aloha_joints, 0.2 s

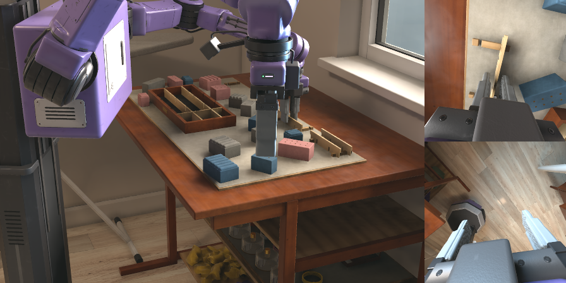R joints 151 0 -42 82 46 -91 -17, 477 -489 318, 0 0 -100, 0 -100 0, 94. L joints 87 61 78 83 -63 -91 -13, 545 392 33, -1 0 -100, -88 -47 0, 20. Torso joints 683. Base. Camera 476 -1411 679, -8 92 -37, 100 9 -1
[1.525, 1.071, 1.362, 1.453, -1.094, -1.580, -0.233, 0.21, 2.636, 0.005, -0.738, 1.437, 0.804, -1.582, -0.291, 1.00, 0.683, 0.000, 0.000, 0.000]

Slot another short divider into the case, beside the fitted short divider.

[1.525, 1.075, 1.362, 1.460, -1.100, -1.571, -0.234, 0.21, 2.634, 0.006, -0.737, 1.435, 0.804, -1.583, -0.291, 1.00, 0.683, 0.000, 0.000, 0.000]
